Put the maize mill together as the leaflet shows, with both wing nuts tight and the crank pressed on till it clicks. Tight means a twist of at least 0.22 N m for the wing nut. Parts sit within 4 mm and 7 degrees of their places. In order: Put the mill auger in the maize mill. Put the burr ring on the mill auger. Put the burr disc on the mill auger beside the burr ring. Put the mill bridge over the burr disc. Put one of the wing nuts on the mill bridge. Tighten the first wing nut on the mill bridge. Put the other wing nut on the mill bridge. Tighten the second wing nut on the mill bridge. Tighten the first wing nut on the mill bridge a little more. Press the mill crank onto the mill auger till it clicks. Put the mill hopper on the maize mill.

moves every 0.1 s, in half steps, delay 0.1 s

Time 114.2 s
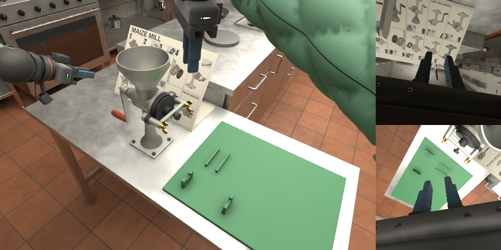C544 R504560356499600505474495596023e553537241 L426602416549550571418500557024e282584422

done
